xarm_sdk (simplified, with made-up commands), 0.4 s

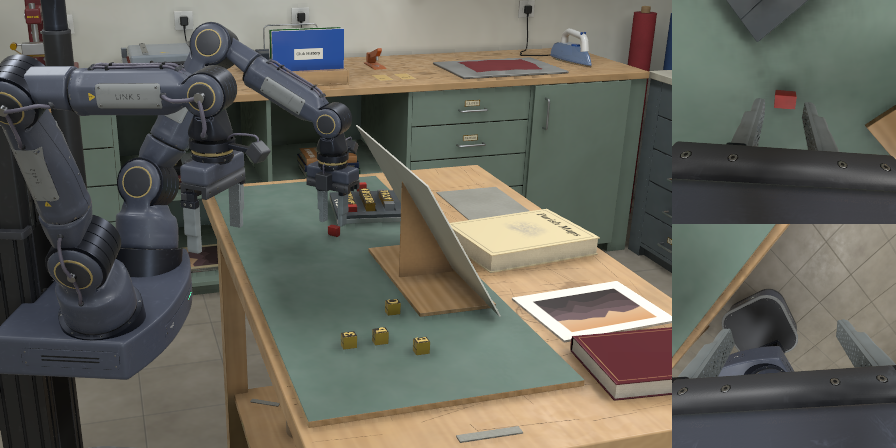R 341 -350 1093, -1 0 -100, -35 -94 0, 110. L 476 203 915, 0 0 -100, 87 -49 0, 40. Base. Camera 636 -1588 1587, -8 93 -36, 100 9 0
right.set_servo_cartesian([341.2, -349.9, 1093.4, -179.9, 0.4, -20.4])
right.set_gripper_position(850)
left.set_servo_cartesian([476.1, 203.0, 914.9, 179.9, -0.2, 60.7])
left.set_gripper_position(308)
base.move(0.0, 0.0, 0.0)

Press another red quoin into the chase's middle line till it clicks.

right.set_servo_cartesian([341.2, -350.1, 1093.3, -179.9, 0.4, -20.4])
left.set_servo_cartesian([477.2, 201.6, 899.8, 180.0, -0.1, 60.2])
left.set_gripper_position(313)
